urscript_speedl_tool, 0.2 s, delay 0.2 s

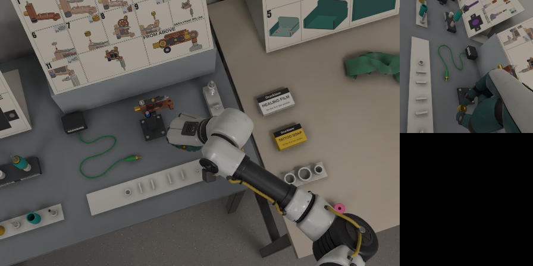R -38 1175 326, 0 100 0, -96 0 30, 3, tips 15 34 124, 16 60 125, 7 45 63, -10 42 56, -22 42 51. Base. Camera 1327, 0 96 29, 100 0 0

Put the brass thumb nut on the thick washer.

speedl(in_tool([-0.078, 0.164, -0.150, 0.00, 0.00, 0.00]), a=5)
rq_move(255)
set_thumb([0.000, 0.000, 0.000])
set_index([0.000, 0.000, 0.000])
set_middle([0.000, 0.000, 0.000])
set_ring([0.000, 0.000, 0.000])
set_little([0.000, 0.000, 0.000])
set_base([0.000, 0.000, 0.00])
